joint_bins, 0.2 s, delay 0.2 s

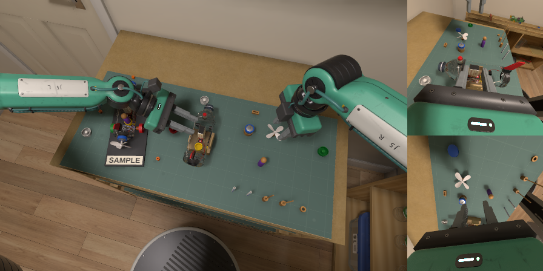R joints 96 11 -104 79 -75 75 -68, 610 46 154, -9 11 -99, -72 -69 -1, 36. L joints 67 78 -95 116 -37 26 98, 499 259 111, 31 -82 -48, -93 -36 1, 30. Torso joints 700. Base. Camera 306 61 700, 29 24 -93, 58 -82 -3

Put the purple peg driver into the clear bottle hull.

127 127 118 143 114 121 123 84 127 128 128 127 130 128 125 70 130 128 128 128
